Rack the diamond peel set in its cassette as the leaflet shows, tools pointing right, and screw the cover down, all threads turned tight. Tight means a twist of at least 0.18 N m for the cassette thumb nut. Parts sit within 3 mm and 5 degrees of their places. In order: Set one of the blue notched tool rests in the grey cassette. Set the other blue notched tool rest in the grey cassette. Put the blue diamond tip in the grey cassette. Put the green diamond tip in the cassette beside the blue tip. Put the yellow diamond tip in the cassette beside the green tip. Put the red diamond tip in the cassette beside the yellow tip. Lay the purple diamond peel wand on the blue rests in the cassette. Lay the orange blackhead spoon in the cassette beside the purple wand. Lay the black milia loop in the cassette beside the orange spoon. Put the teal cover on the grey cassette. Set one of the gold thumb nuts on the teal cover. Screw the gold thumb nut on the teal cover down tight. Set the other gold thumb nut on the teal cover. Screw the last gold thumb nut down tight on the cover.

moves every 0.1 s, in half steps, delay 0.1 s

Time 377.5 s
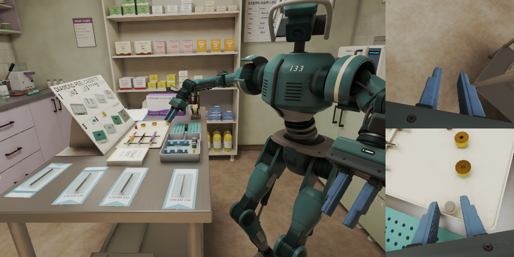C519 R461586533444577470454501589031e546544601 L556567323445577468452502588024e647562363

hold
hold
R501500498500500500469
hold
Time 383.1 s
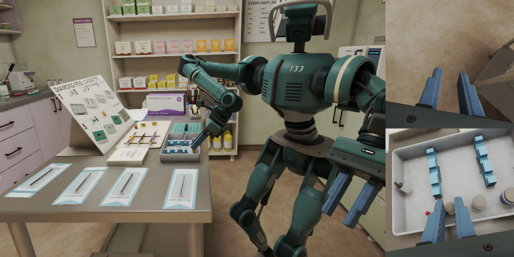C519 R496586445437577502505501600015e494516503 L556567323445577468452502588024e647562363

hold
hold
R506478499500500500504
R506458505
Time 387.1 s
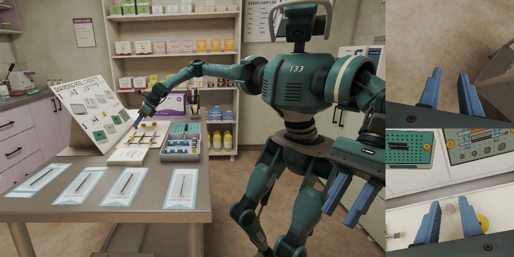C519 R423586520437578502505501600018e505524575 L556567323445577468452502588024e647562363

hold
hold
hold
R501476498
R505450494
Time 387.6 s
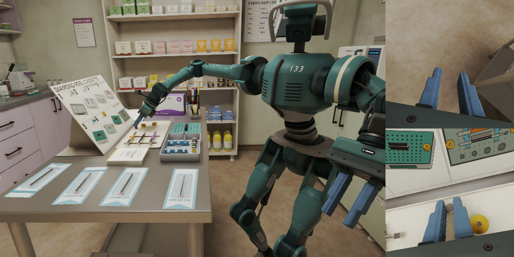C519 R423585520437578502505501600012e505523575 L556567323445577468452502588024e647562363

R525440469
R548444444
R563458425
R570474417
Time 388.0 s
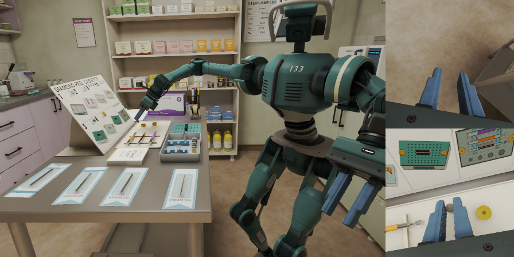C519 R430573512437578502505501600012e504521573 L556567323445577468452502588024e647562363

R572486414500500500500
R572494414
R571498416e471476443
R571500416500500500500e470476432
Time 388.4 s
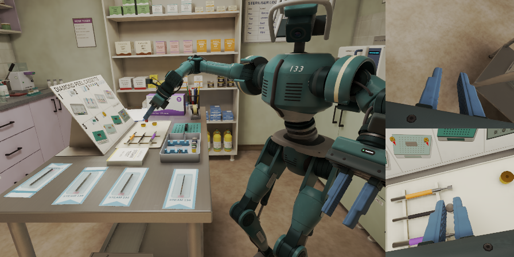C519 R446571494437578502505501600012e498517563 L556567323445577468452502587024e647562363

R572500414e471478425
R572504414e473482416
R572504414e476482409
R572506417e483484404
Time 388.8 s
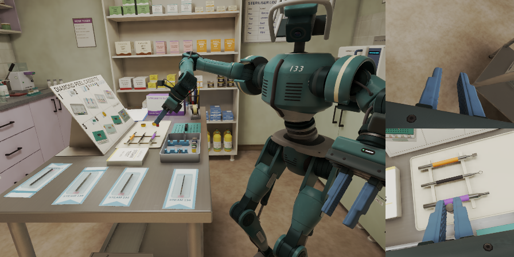C519 R462571475437578502505501600012e492512545 L556567323445577468452502587024e647562363

R572506414499500502500e487488402
R571508416e493494397
R571510416e500498395
R572514414e508502391
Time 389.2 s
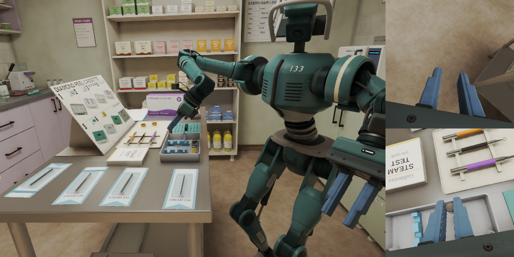C519 R477573457437577502505501600012e491511522 L556567323445577468452502587024e647562363

R572518414e514508393
R568522419e519512400
R553528438
R537532458497498500500
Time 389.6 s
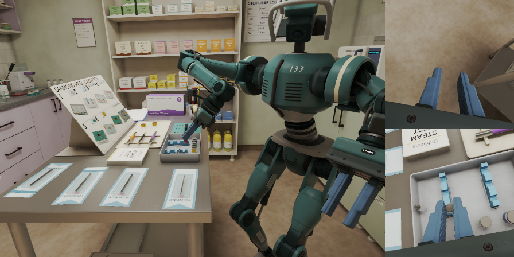C519 R492577440437578502505501600012e495513501 L556567323445577468452502587024e647562363

R518522478
R503508493
hold
hold
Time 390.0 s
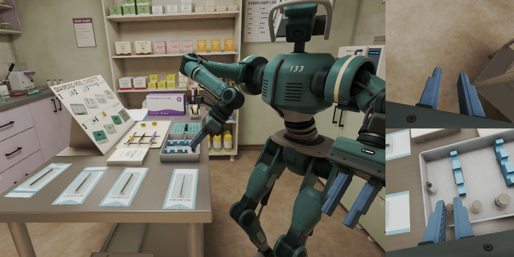C519 R496581436437578501504502600012e496515498 L556567323445577468452502588024e647562363

R502502501503500500500
R502506501
R502508501
R500508500
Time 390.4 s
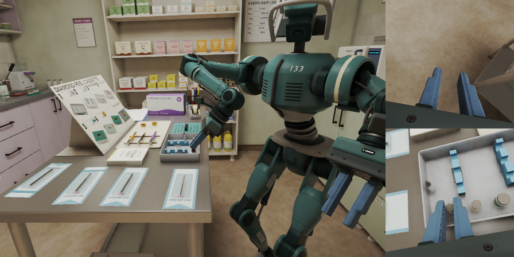C519 R496582436437578502504501600012e496516497 L556567323445577468452502588024e647562363

R500506500
R500506500
hold
hold
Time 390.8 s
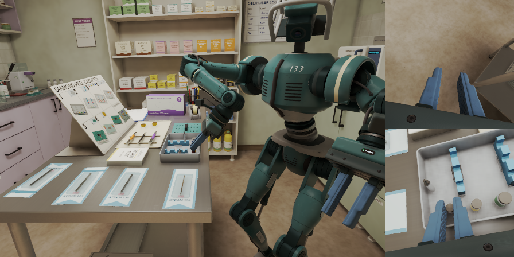C519 R496583436437578502504501600012e496516497 L556567323445577468452502588024e647562363

hold
R499502502
R499506502
R500510500
R500512500
R500512500
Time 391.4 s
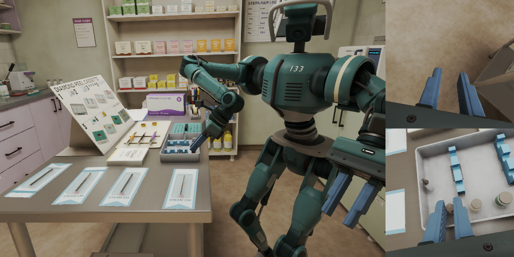C519 R496584436437578502504501600012e496518497 L556567323445577468452502588024e647562363

hold
hold
R500500500500500500510
R500500500500500500508
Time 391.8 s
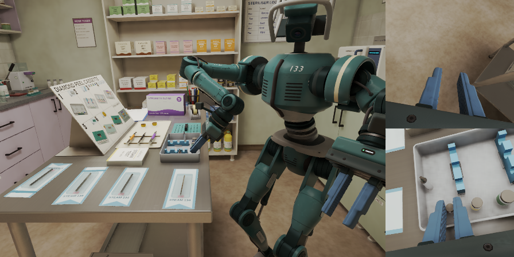C519 R496586436437578502504501600012e496518497 L556567323445577468452502588024e647562363

hold
hold
hold
hold
R506478499500500500505
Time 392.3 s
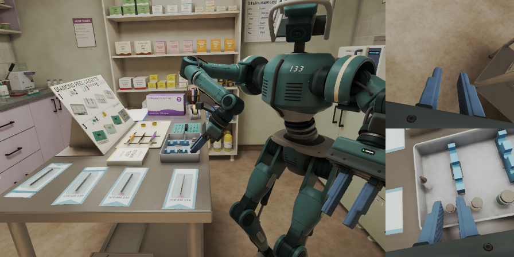C519 R496586436437578502504501600020e496518497 L556567323445577468452502588024e647562363

R507458503500498500500
R487456528500480497500
R465464556500460497500
R451478571501448496500
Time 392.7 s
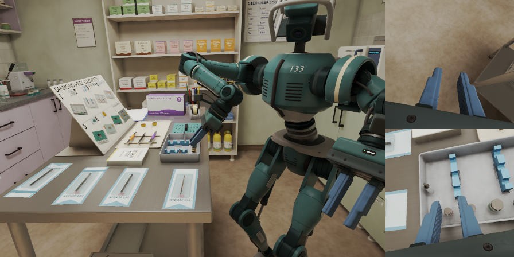C519 R493577442438578493490501599025e493512509 L556567323445577468452502588024e647562363

R451490571501442496500e485490665
R449494569501440496500
R450496568501440496500
R447498568503440497500
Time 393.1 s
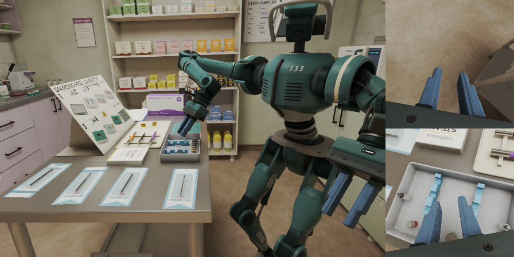C519 R482575457449580467448502586025e492513545 L556567323445577468452502588024e647562363

R447500568503440497500
R450500565503444497500
R454500560501448498500
R452500556501448498500
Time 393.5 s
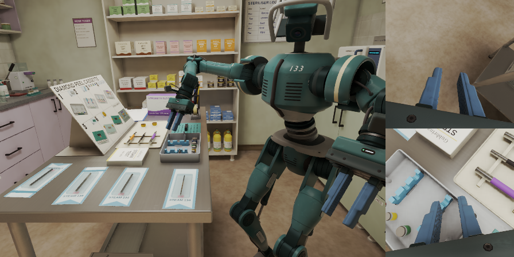C519 R471575471467580450418503558025e502520571 L556567323445577468452502588024e647562363

R453502555503448500500
R453504555503448500500
R452504556503448500500
R449506557503448500500
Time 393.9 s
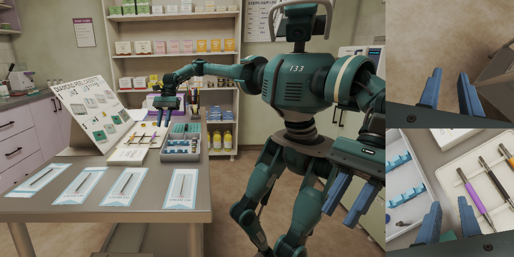C519 R460575483488581443403502523025e507524577 L556567323445577468452502588024e647562363

R456512544501462498500
R465516528500478500500
R479510514502490501500
hold
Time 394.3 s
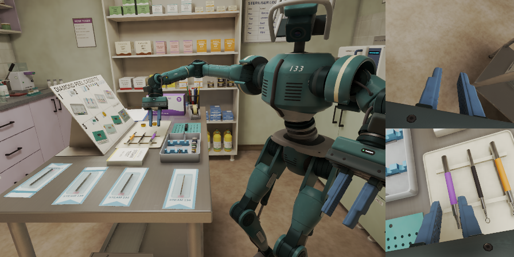C519 R452577490499581442400502504025e505525575 L556567323445577468452502588024e647562363

R500500500
hold
R500502497
R499510489
R500520477
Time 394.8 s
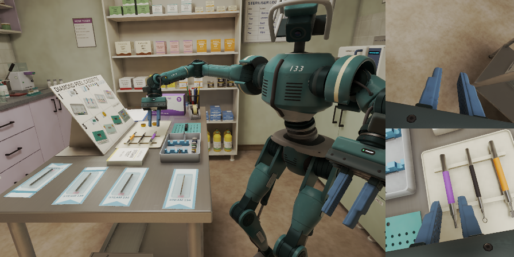C519 R452578489499581442400502504025e504525574 L556567323445577468452502588024e647562363

R501528467499498502500
R500532462
R499530466
R499522476
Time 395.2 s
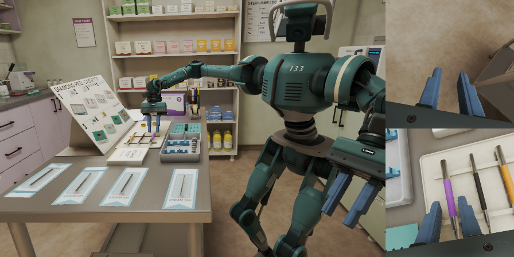C519 R452584482499581442400502503025e501526569 L556567323445577468452502588024e647562363

R500512487
hold
hold
hold
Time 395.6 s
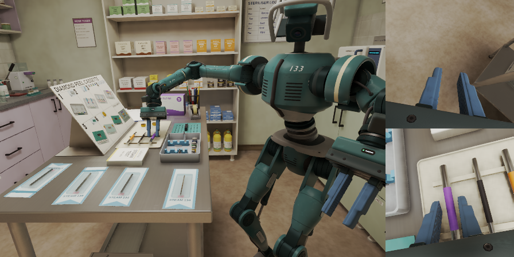C519 R452586480499581442400501503025e500526568 L556567323445577468452502588024e647562363

R500500500500500500475
hold
hold
hold
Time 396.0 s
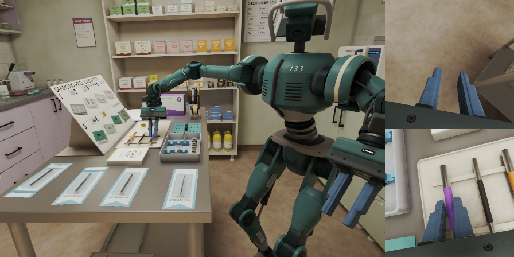C519 R452586480499581442400501503011e500526568 L556567323445577468452502588024e647562363

hold
hold
R500478500
R503458493
R524450468
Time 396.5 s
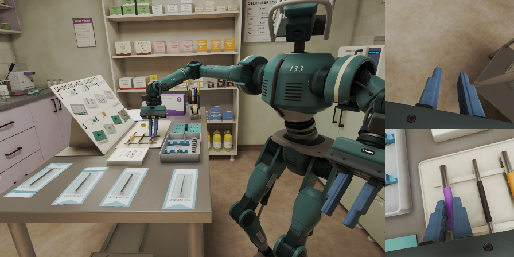C519 R453582479499581442400501503011e500525568 L556567323445577468452502588024e647562363

R548458441
R563470422
R568484416
R567500418e481476456
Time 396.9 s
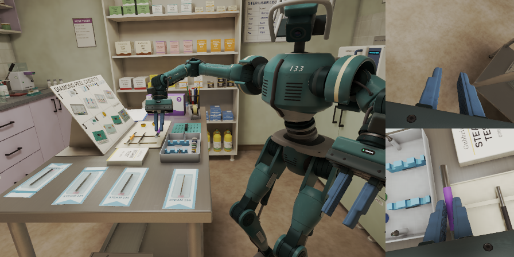C519 R465575464499581442400502503011e498521563 L556567323445577468452502587024e647562363

R563512422
R548526444
R528534469
R512524489
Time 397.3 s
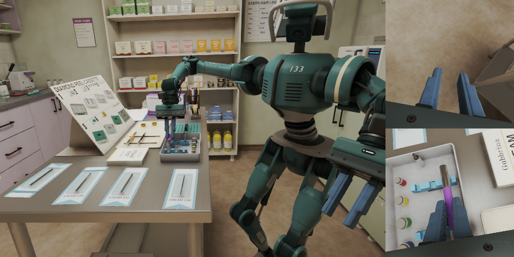C519 R475580452500581442400502503011e494519555 L556567323445577468452502588024e647562363

R503510497
hold
hold
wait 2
R493500499499502502500
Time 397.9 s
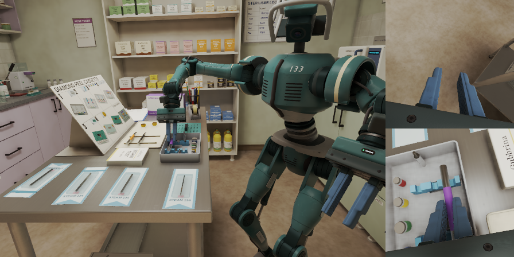C519 R476581451500581442400502503011e494519554 L556567323445577468452502588024e647562363

R487502497
R490508500
R497512500
R500512500
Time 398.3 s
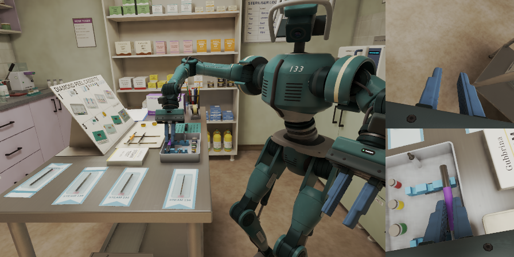C519 R474583451499581441400501504011e494520554 L556567323445577468452502588024e647562363

R500510500
R500510500
R500510500
hold
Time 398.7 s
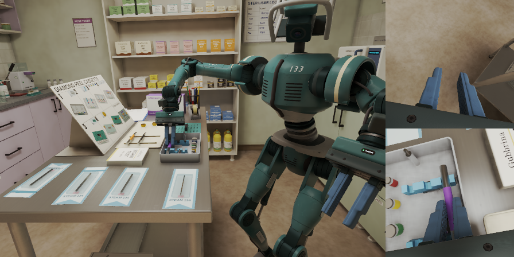C519 R474585451499581441400501504011e493521553 L556567323445577468452502588024e647562363

hold
R500502500500500500510
R500502500500500500505
R500500500
hold
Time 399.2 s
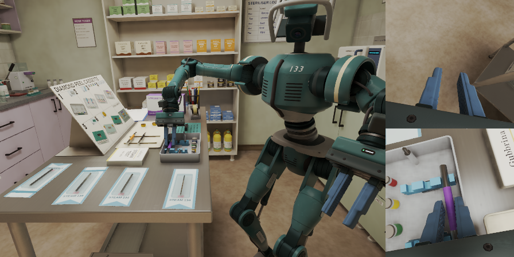C519 R474585451499581441400501504016e493521553 L556567323445577468452502588024e647562363

hold
hold
R500478503
R497456507
R480438525494500501500
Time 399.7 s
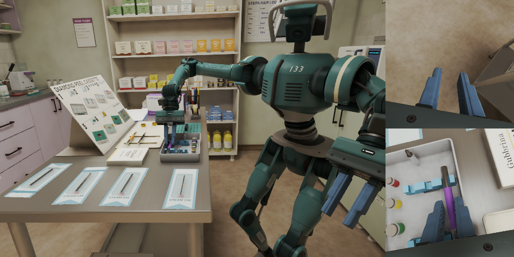C519 R473581452499581441400501504015e494520555 L556567323445577468452502588024e647562363

R460436543490500500500
R441454557487500500500
R428480563486500501500e518516541
R420500567487500500500
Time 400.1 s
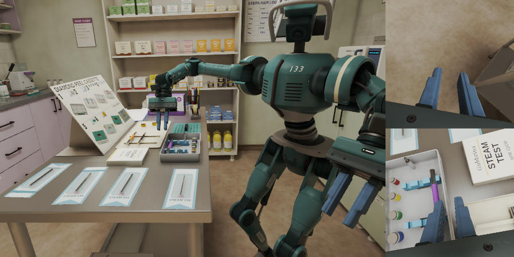C519 R462571463498575434400501504016e498522565 L556567323445577468452502588024e647562363

R419508568487500500500
R420514567486500501500
R419516565486500501500
R418520563487500500500
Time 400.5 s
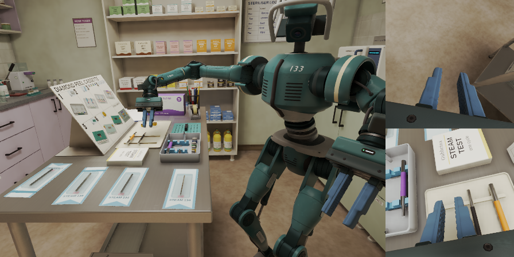C519 R444573478498568427400501504016e500527569 L556567323445577468452502588024e647562363

R419522555489500501500
R435524535492500501500
R453524516496500502500
R473516504
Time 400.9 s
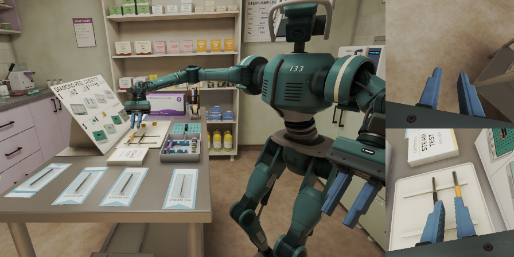C519 R430578486498563422400501504016e497532563 L556567323445577468452502588024e647562363

hold
hold
hold
R499508489500500500506
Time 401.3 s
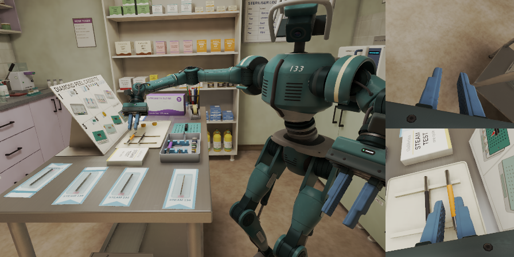C519 R429579486497563423400500504016e497533562 L556567323445577468452502588024e647562363

R497516475
R497526462498500499500
R497528456
R497526462e487504469
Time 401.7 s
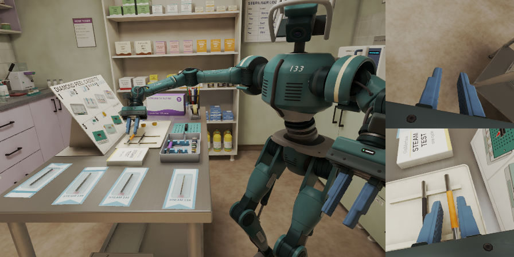C519 R428584479498563422400501504022e494535557 L556567323445577468452502588024e647562363

R498518470
R500510484
hold
R500500500
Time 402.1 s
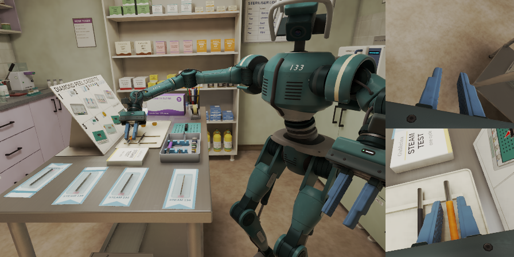C519 R428586475498563422400501504022e493535554 L556567323445577468452502588024e647562363

hold
R500500500500500500478
hold
hold
hold
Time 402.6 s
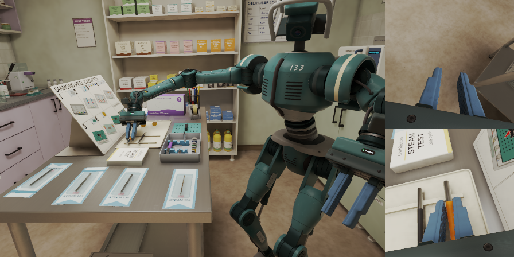C519 R428586475498563422400501504009e493535554 L556567323445577468452502588024e647562363

hold
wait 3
R514486499
R531470497
R554460487
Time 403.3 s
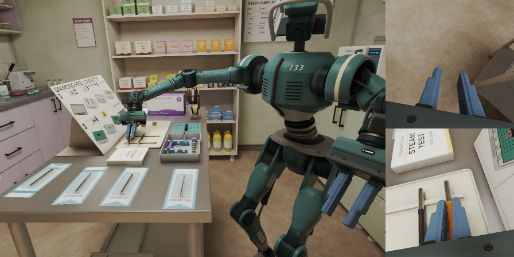C519 R430584475498563422400501504009e494533557 L556567323445577468452502588024e647562363

R574460472
R585468458
R586476451
R586484448
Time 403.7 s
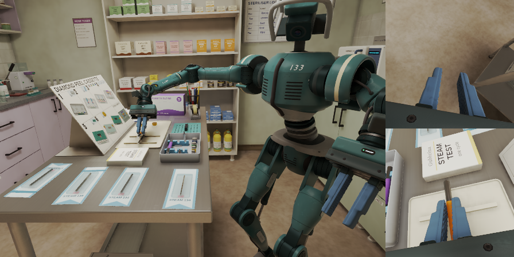C519 R446577468497563422400501504009e498529565 L556567323445577468452502588024e647562363

R585488446498500499500e502480501
R587494444e500474497
R586498441e493476484
R584506444500500500500
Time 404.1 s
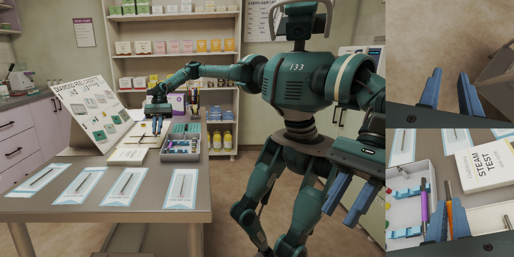C519 R465575456497563422400501505009e498524564 L556567323445577468452502588024e647562363

R578512448
R559524463
R536530478
R518522491
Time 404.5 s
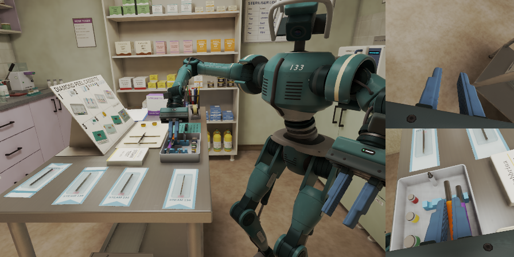C519 R479579446497563422400501505009e495520558 L556567323445577468452502588024e647561363

hold
R500502500
hold
hold
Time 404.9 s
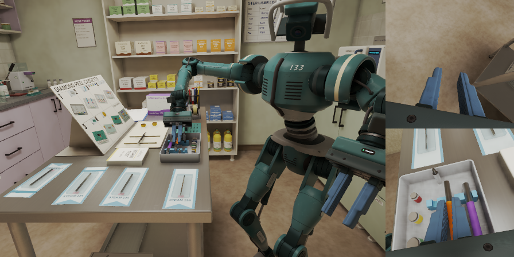C519 R481581446497563422400502505009e495521558 L556567323445577468452502588024e647561363

R499502502500502503500
R499506502500504503500
R499510502e500506503
R500512500e499516502
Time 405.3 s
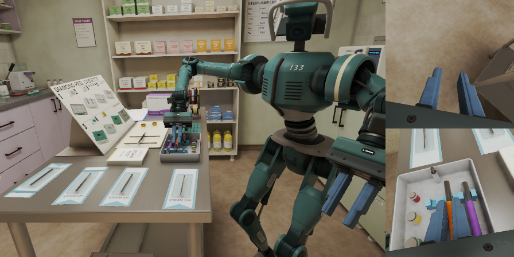C519 R480582446495563422400500506009e495520557 L556567323445577468452502588024e647562363

R499512502
R499510502
R500512500
R500510500
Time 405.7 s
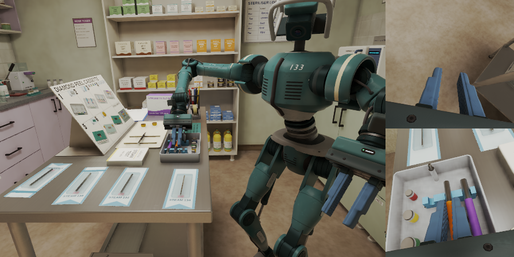C519 R480584446495563422400500506009e495522557 L556567323445577468452502588024e648561363

R500506500
hold
hold
R500500500500500500510
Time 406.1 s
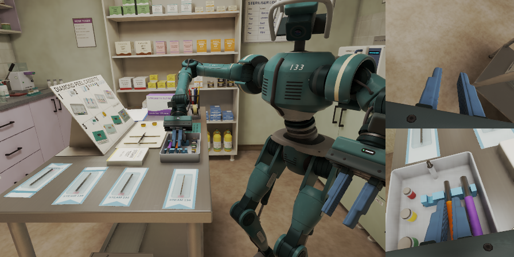C519 R480585446495563422400500506009e494523557 L556567323445577468452502588024e648561363

R500500500500500500505
hold
hold
hold
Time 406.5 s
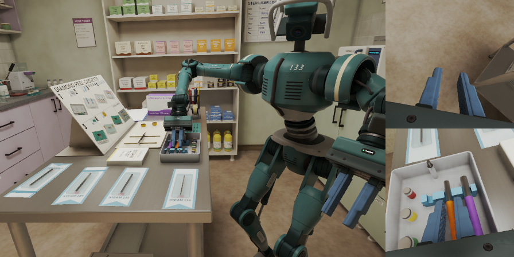C519 R480585446495563422400500506014e494523557 L556567323445577468452502588024e648561363

hold
R501480506500500500506
R497460516
R477452538
R455458559
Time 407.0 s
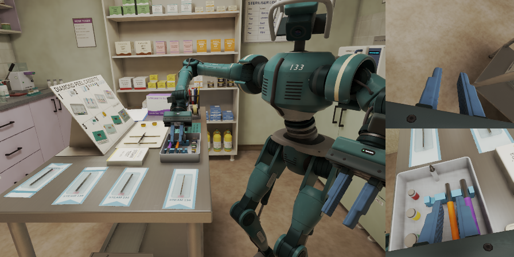C519 R478578450495563422400500506020e497522563 L556567323445577468452502588024e648561363

R438466571
R432478574
R430484574500498500500
R427488575
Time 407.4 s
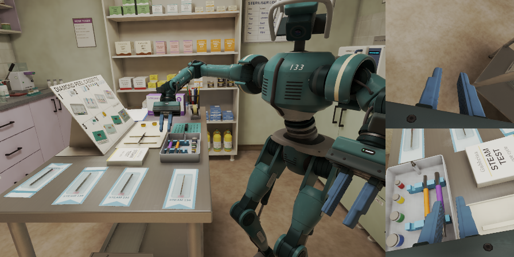C519 R464572466496563422400500506020e503526573 L556567323445577468452502588024e648561363

R425492573
R424496575
R426508569502498501500
R427520562e490502487
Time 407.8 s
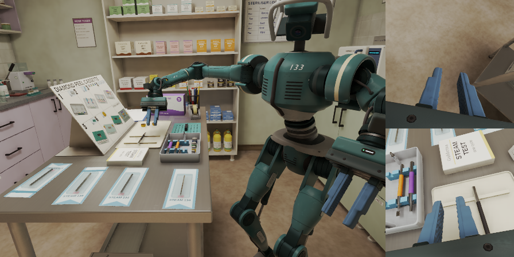C519 R448572482496563422400500505020e505528575 L556567323445577468452502588024e648561363

R445534536
R469540513
R487530500
hold
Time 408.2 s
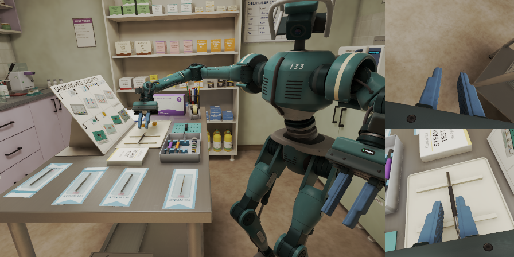C519 R440579486496563422400499504020e502529572 L556567323445577468452502588024e648561363

hold
hold
R500510487
R500520474
